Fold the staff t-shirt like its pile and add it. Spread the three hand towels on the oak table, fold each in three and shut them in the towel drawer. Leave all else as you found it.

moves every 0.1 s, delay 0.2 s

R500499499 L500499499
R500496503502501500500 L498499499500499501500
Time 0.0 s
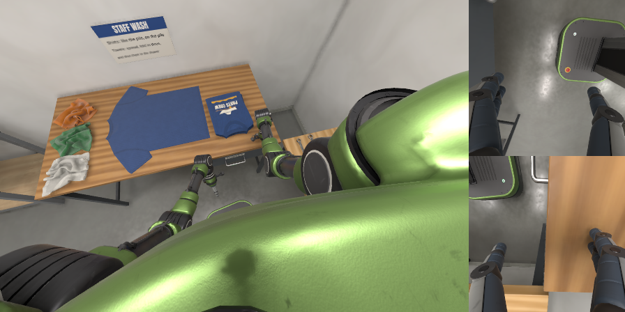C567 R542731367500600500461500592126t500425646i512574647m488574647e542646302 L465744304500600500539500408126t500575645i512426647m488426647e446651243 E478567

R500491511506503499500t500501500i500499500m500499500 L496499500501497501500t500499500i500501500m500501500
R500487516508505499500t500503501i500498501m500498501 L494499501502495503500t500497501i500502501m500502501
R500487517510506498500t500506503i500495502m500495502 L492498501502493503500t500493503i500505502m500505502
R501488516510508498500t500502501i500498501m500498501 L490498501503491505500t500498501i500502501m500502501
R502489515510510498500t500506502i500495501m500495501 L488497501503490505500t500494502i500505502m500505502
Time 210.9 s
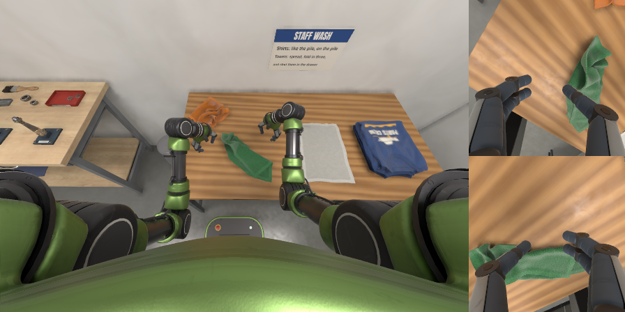C563 R544679375500600500583500444050t500466646i512533647m488533646e555647282 L465667350499600509581495558049t500534646i512468647m488468647e445653258 E500563

L552516483497503499500
L552516483497503499500
L551517483497503499500
L550518484498503500500t500499500i500501500m500501500
L550519484498503500500
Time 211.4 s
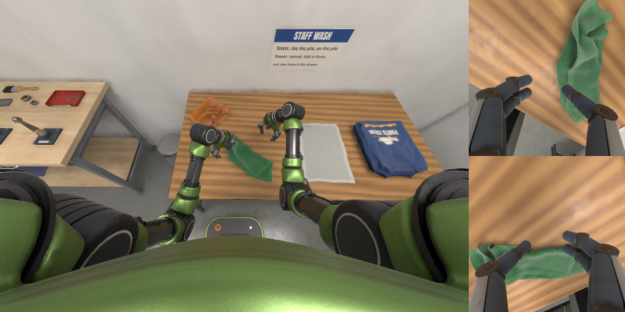C563 R544679375500600500583500444050t500466646i512533647m488533646e555647282 L486673344500600504583498555047t500532645i512469647m488469647e447653256 E500563

L550519484497503500500
L550520483497503500500
L551521483498504500500
L551523483499504500500
L549524484500504500500
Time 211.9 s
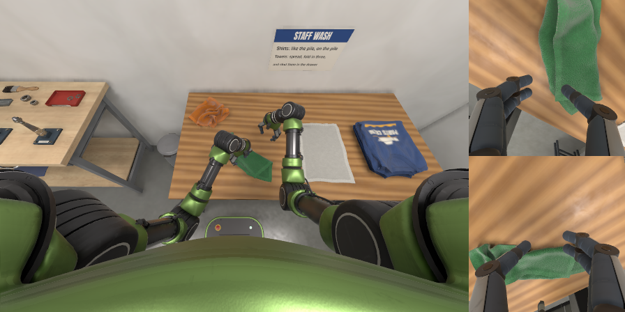C563 R544679375500600500583500444050t500466646i512533647m488533646e555647282 L507681337499600500586501551045t500532645i512469647m488469647e451653258 E500563

L542525486500503500500
L534525489500503500500
L522525492499503500500
L513523495
L506523497500502500500
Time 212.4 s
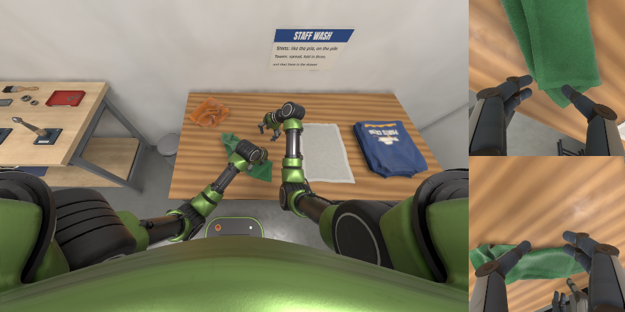C563 R544679375500600500583500444050t500466646i512533647m488533646e555647282 L527691332498600499588502547045t500532645i512470647m488469647e456652260 E500563

L502523498
L500521498
L499518499
L499511499
hold
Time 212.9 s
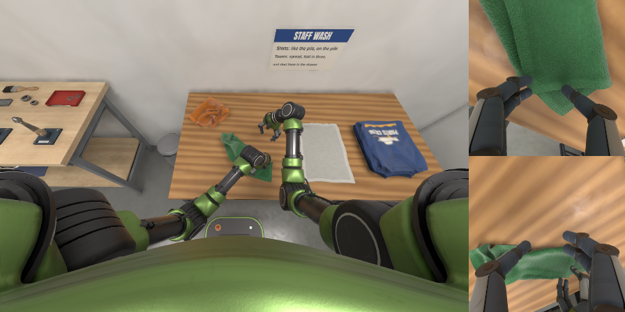C563 R544679375500600500583500444050t500466646i512533647m488533646e555647282 L530701331497600499589503545045t500532645i512470647m488469647e457652260 E500563

hold
L499501499
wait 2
L499502499
L499503499
Lt500495499i500504499m500504499
Lt500489497i500508498m500508498
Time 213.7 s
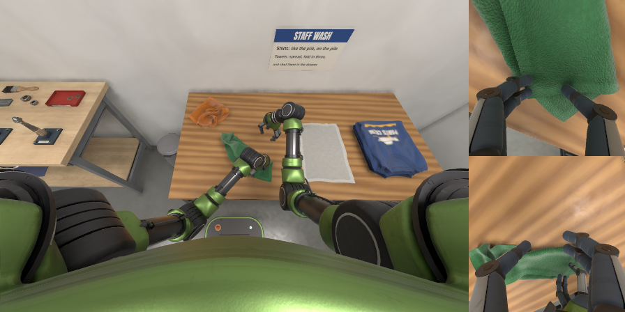C563 R544679375500600500583500444050t500466646i512533647m488533646e555647282 L530704331498600499589502545045t500531645i512469647m488469647e457652260 E500563

Lt500486497i500511498m500511498
Lt500486497i500512498m500511498
Lm500509499
Lt500496499
Lt500501501i500501501m500501501
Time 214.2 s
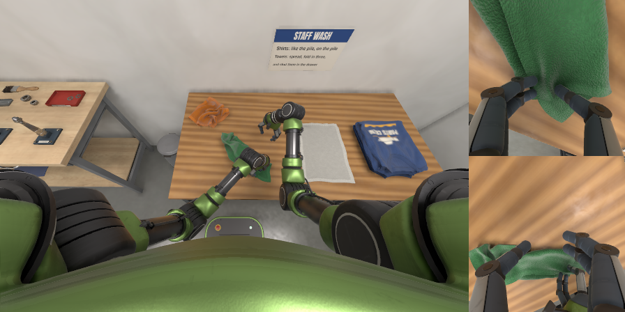C563 R544679375500600500583500444050t500466646i512533647m488533646e555647282 L530705331498600499589503545023t500518642i512479645m488479645e457652260 E500563

Lt500507503i500496502m500495502
Lt500510503i500493502m500493502
Lt500510503i500493502m500492502
Lt500509502i500493501m500493501
Lt500505502i500496501m500496501
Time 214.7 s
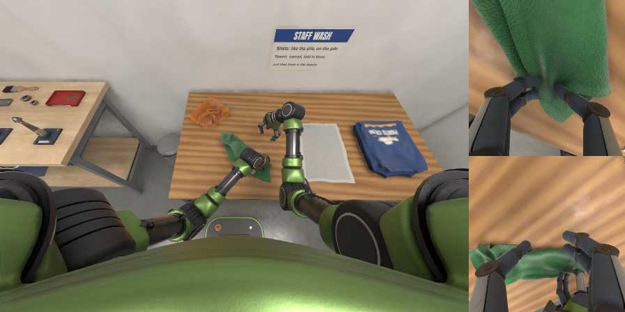C563 R544679375500600500583500444050t500466646i512533647m488533646e555647282 L530705331498600499589503545025t500521644i512479646m488479646e457652260 E500563

Lt500502501i500498501m500498501
Lt500496500i500504500m500504500
Lt500491497i500508498m500508498
Lt500485495i500512497m500512497
Lt500485494i500512496m500512496
Lt500488496i500510497m500510497
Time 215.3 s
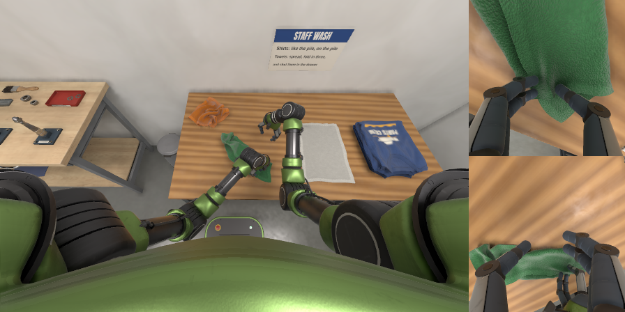C563 R544679375500600500583500444050t500466646i512533647m488533646e555647282 L530705331498600499589502545022t500519644i512480645m488480645e457652260 E500563

Lt500494499i500507499m500507499
L500500499
hold
Li500505499
Lt500497500
Lt500495498i500506498m500506498
Lt500489495i500511496m500511496
Lt500487494i500513495m500513495
Lt500486493i500514495m500513495
Lt500485493m500513495
